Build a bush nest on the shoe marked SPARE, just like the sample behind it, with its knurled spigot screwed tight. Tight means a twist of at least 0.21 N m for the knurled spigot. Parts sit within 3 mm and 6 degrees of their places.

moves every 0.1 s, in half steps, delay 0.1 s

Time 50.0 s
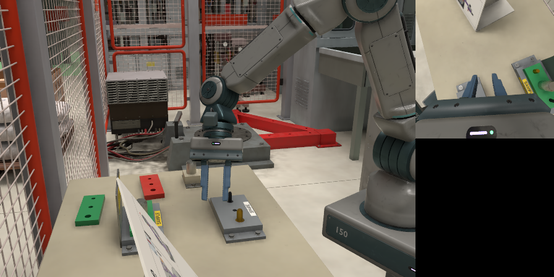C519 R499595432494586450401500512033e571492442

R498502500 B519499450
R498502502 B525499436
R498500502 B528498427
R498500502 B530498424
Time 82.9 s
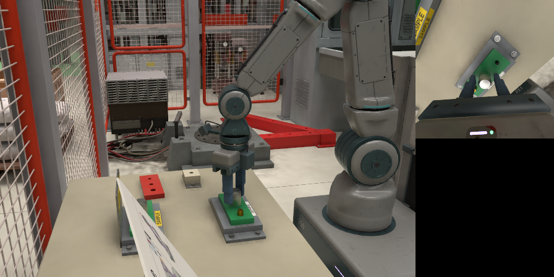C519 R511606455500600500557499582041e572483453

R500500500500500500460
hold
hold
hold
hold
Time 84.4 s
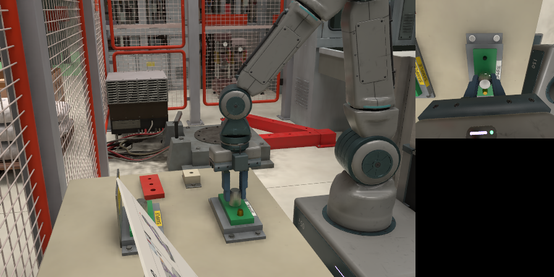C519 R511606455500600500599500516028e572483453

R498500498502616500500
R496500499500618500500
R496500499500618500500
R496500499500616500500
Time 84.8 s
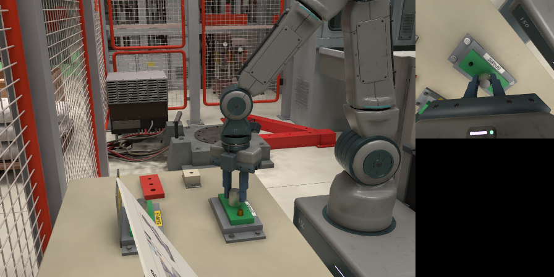C519 R512606455500600500580500440028e572483453

R494500501500616500500
R494498501500618500500
R494498501502618500500
R494498501502618500500
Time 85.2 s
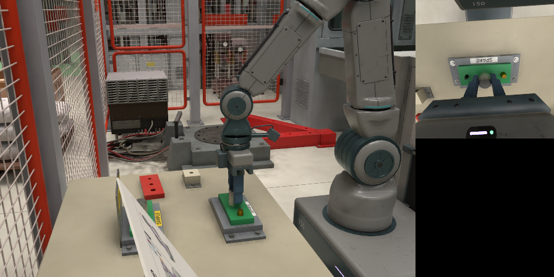C519 R512606455500600500511500401028e572483452

R495498503502618500500
R495498503502616502500
R495498503502616502500
R495498503504618499500
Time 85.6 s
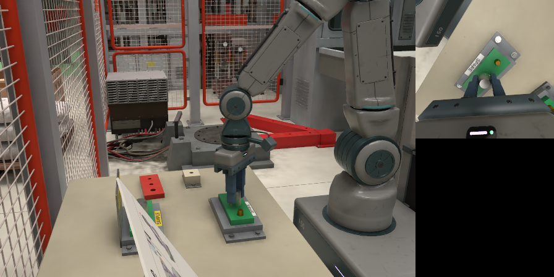C519 R512606454500600499436499424028e572483452

R495498505504618499500
R495498505504618499500
R495498505502616500500
R497498505502616498500
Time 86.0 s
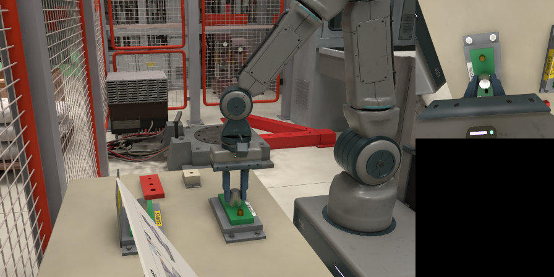C519 R512606454500600499400500494028e572483452

R497498505502618498500
R499498504502618498500
R499498504502614498500
R499498504502602498500
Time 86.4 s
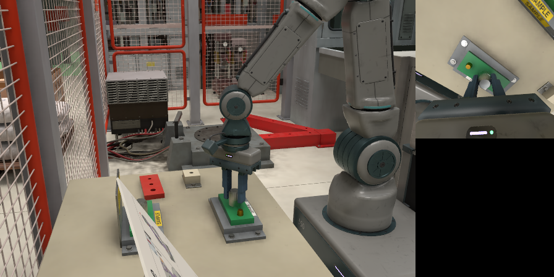C519 R511606454499600500427500568028e572483452

R499498504502582498512
R501498504500550500500
R500498502
hold
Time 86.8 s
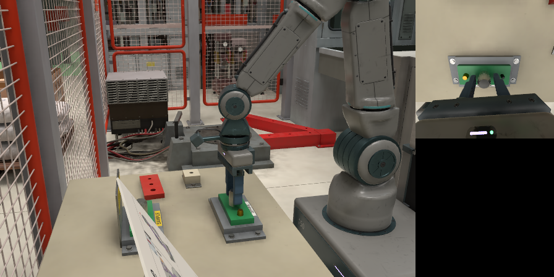C519 R511606455500600500476500597040e572483452

hold
hold
hold
R500500500500464500500
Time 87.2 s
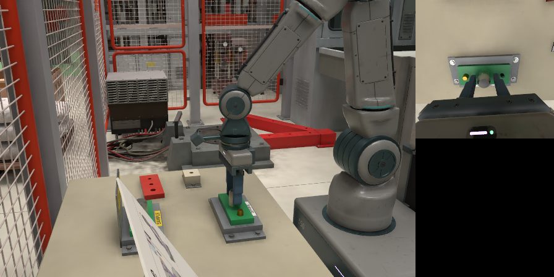C519 R511606455500600500477500597040e572483452

R500500500500426500500
R500500500500398500500
R500500500500390500500
R500500502500384500500
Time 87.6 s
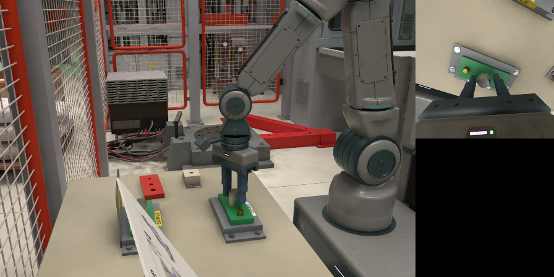C519 R511606455500600500432500573040e572483452

R500500500500382500500
R500500500498382500500
R500500500498384500500
R500500502500384500500
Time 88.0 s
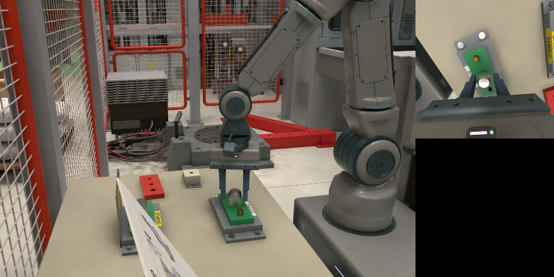C519 R511606455500600500400500501040e572483452

R500500500500382500500
R500500500500382500500
R500500500498384500500
R500500500500384500500
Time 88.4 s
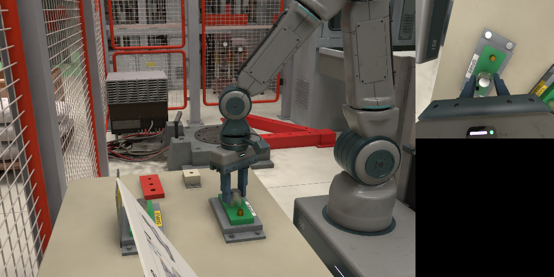C519 R511606455500600500430500428040e572483452

R500500500500382500500
R500500500500382500500
R500500500498382500500
R500500500498382500500
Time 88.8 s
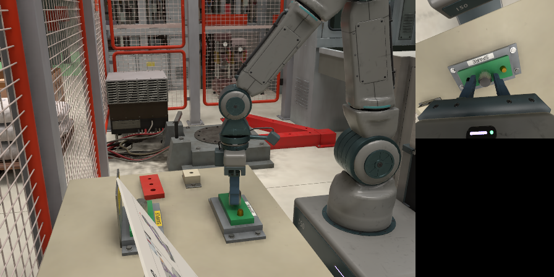C519 R511606455500600500504500400040e572483452

R500500500500384500500
R500498500500384500500
R500498500500382500500
R500500500498382500500
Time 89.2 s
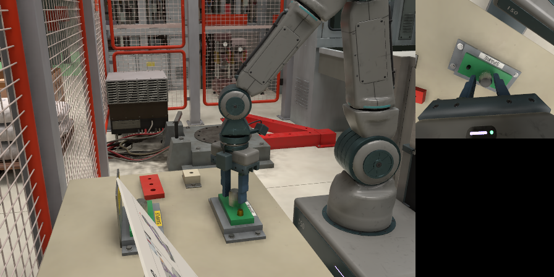C519 R511606455500600500575500434040e572483452

R500500500498384500500
R500500500498384502500
R500500500500382502500
R500500500500382500500
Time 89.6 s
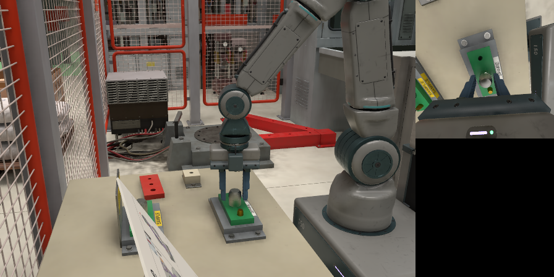C519 R511606455500600500600500510040e572483453

R500500502500386500500
R500500502498400500500
R500500500498418500500
R500500498500450500500
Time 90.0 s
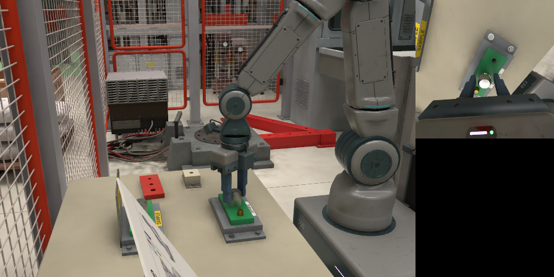C519 R511606455500600500567500575040e572483453

hold
hold
R500500500500500500460
hold
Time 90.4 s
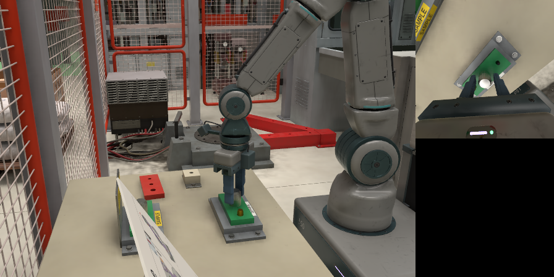C519 R511606455500600500555500584040e572483453

hold
hold
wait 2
R500500500500538500500
R500500500500574500500
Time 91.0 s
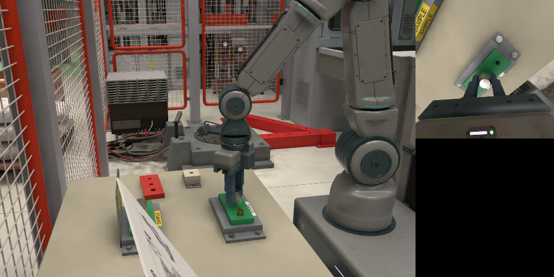C519 R511606455500600500555500583028e572483453

R500500500500602500500
R498500500500610500500
R498500500502616500500
R498500500502616500500
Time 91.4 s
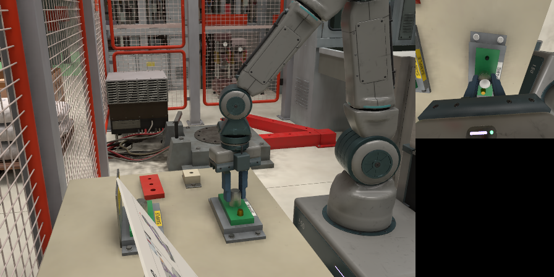C519 R511606455500600500596500527028e572483453

R498500500502616500500
R498500498500618500500
R496500499500618500500
R496500499500618498500
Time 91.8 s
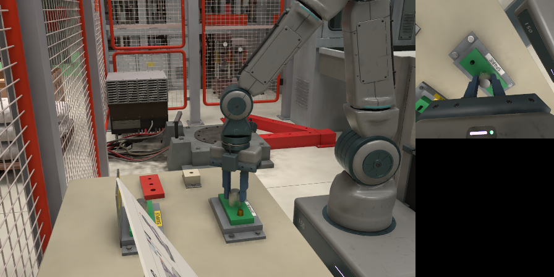C519 R512606455500600500586500449028e572483453

R496500501500616498500
R494498501500616500500
R494498501500618500500
R494498501500618500500
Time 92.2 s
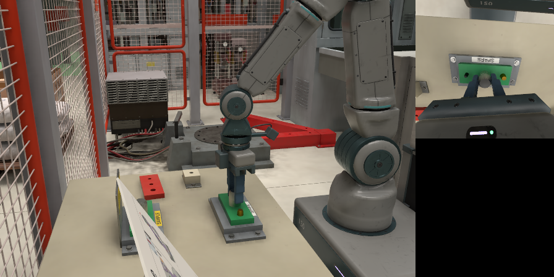C519 R512606455500600500522500403028e572483452

R494498501502616500500
R495498503502616500500
R495498503502618502500
R495498503502618502500
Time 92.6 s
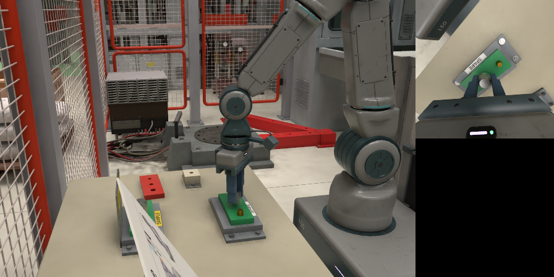C519 R512606454501600499445500417028e572483452

R495498503504618499500
R495498505502618500500
R495498505502618500500
R497498505502616500500
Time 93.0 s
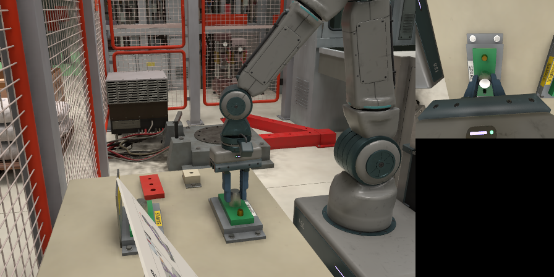C519 R512606454500600499401500483028e572483452

R497498505502616498500
R497498505503618497500
R497498505502618498500
R499498504502614498500
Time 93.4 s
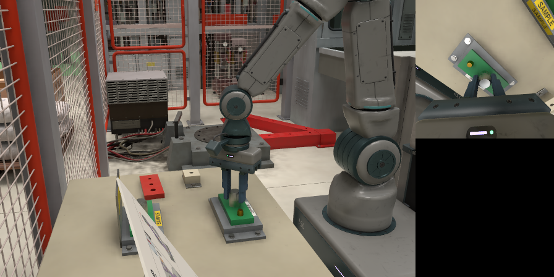C519 R511606454500600500420500560028e572483452

R499498504502600498500
R499498504502582498512
R499498504500550500500
hold
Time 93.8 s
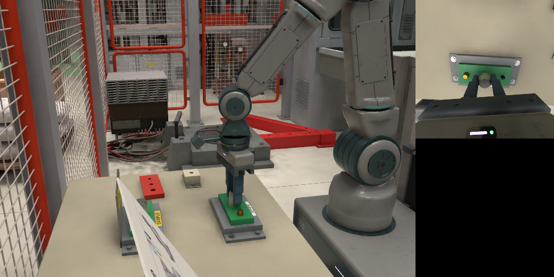C519 R511606455500600500472500596040e572483452

hold
hold
hold
R502500498500464500500
R500500498500426500500
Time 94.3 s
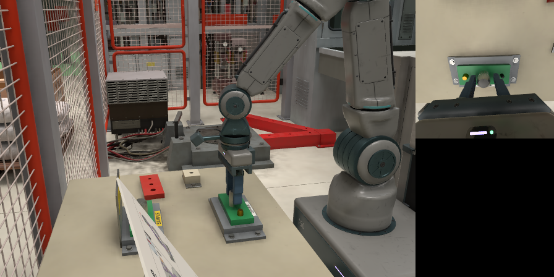C519 R511606455500600500476500597040e572483452

R500500500500400500500
R500500502500390500500
R500500502500384500500
R500500500498382500500
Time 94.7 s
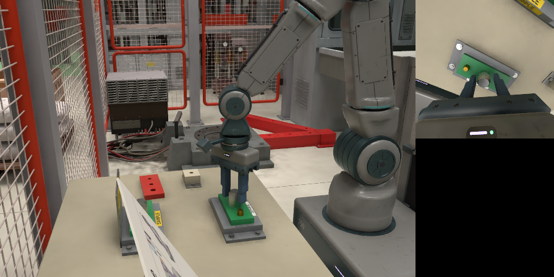C519 R511606455500600500425500566040e572483452

R500500500498384500500
R500500500500384500500
R500498500500384500500
R500498500500382500500
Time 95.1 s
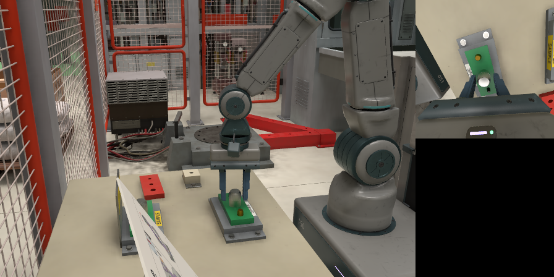C519 R511606455500600500400500491040e572483452

R500500500498384500500
R500500500498384500500
R500500500500384500500
R500500500500382500500
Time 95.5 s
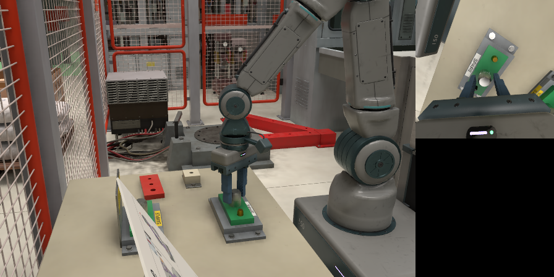C519 R511606455500600500438500422040e572483452

R500500500500382500500
R500500500498382500500
R500500500498384500500
R500500500500384500500
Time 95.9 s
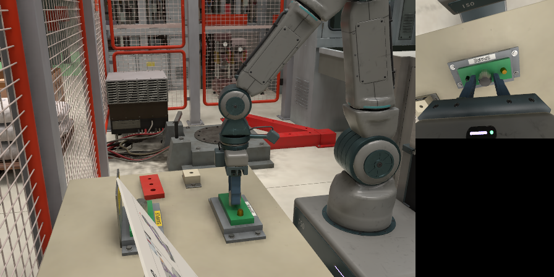C519 R511606455500600500515500401040e572483452

R500500500500384500500
R500500500500382500500
R500500500498384500500
R500500500498384500500
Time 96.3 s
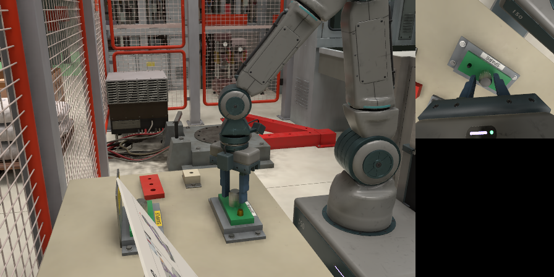C519 R511606455500600500582500442040e572483453

R500500500498384500500
R500500500500382502500
R500500500500382502500
R500500502498386500500
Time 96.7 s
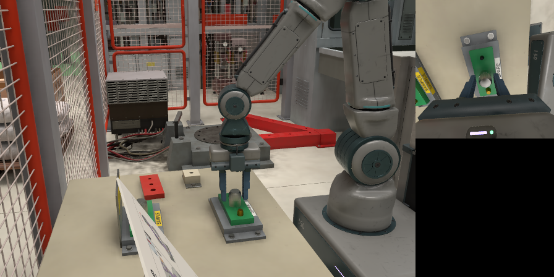C519 R511606455500600500598500520040e572483453

R500500502498400500500
R500500500500418500500
R500500500500452500500
R500500500500480500500
